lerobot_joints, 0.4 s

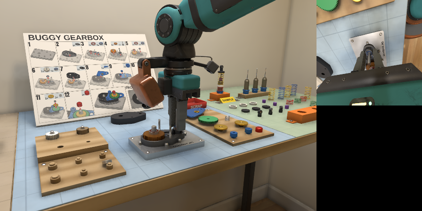R joints 5 -16 127 0 69 -74, 469 -40 849, 0 -1 -100, -93 36 0, 23. Camera 132 411 1044, 64 -73 -26, -75 -66 0
{"j1.pos": 5.5, "j2.pos": -16.0, "j3.pos": 126.6, "j4.pos": -0.3, "j5.pos": 69.2, "j6.pos": -74.5, "grip.pos": 20}

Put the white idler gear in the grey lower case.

{"j1.pos": 5.5, "j2.pos": -16.9, "j3.pos": 123.8, "j4.pos": -0.3, "j5.pos": 73.0, "j6.pos": -74.5, "grip.pos": 20}
